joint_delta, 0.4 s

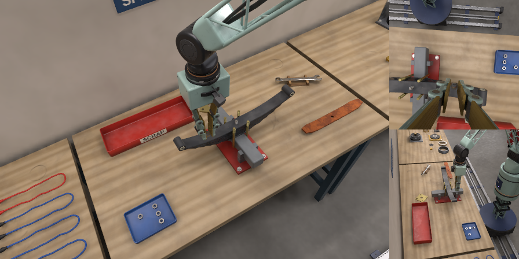R joints -23 31 103 1 46 -153, 712 299 242, 0 1 -100, 8 100 1, 18. Torso joints 158. Base. Camera 224 538 960, 57 -23 -79, -48 -87 -9

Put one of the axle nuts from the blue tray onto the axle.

R583507521487470431482 B500500500
